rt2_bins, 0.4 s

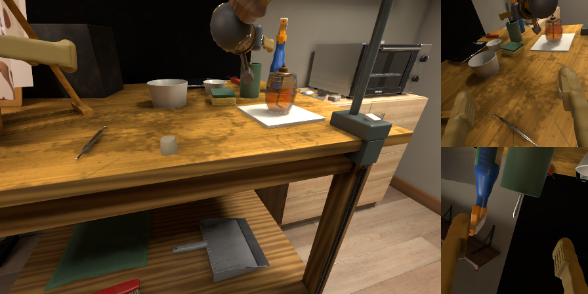R 742 -268 151, 84 -52 -14, 53 85 0, 100. L 491 101 141, 60 -77 -22, -79 -61 0, 100. Camera 177 -26 152, 86 -25 -45, -28 -96 0

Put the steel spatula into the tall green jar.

1 128 128 128 128 128 128 0 128 128 128 128 128 128 0
